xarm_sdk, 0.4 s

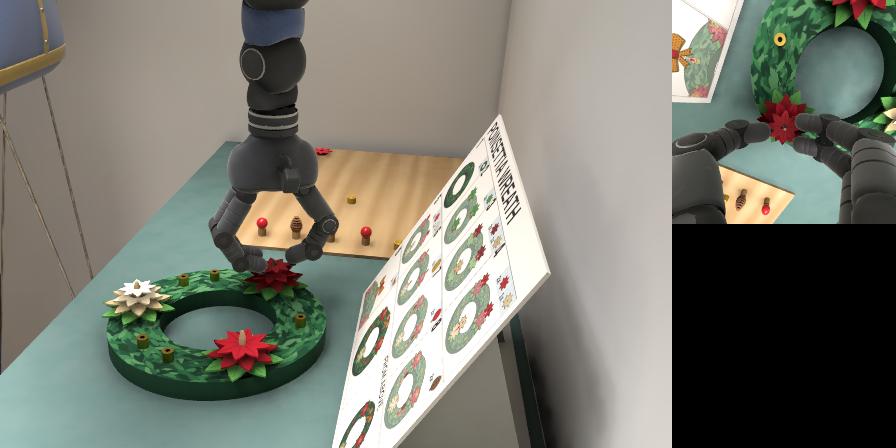R 651 -347 57, 0 0 -100, -93 -38 0, 26, tips 0 -27 158, 15 22 160, -15 21 160. Base. Camera 798 -1172 476, -7 92 -40, 99 10 3
arm.set_servo_cartesian([650.8, -346.7, 56.7, -179.9, -0.1, -67.8])
arm.set_gripper_position(148)
arm.move_thumb(0.0, -27.3, 158.3)
arm.move_index(15.2, 21.8, 159.6)
arm.move_middle(-15.2, 21.5, 159.6)
base.move(0.0, 0.0, 0.0)

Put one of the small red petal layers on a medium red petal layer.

arm.set_servo_cartesian([650.8, -347.1, 55.2, -179.9, -0.1, -67.9])
arm.set_gripper_position(143)
arm.move_thumb(0.0, -27.5, 157.9)
arm.move_index(15.2, 23.3, 159.6)
arm.move_middle(-15.2, 22.9, 159.5)
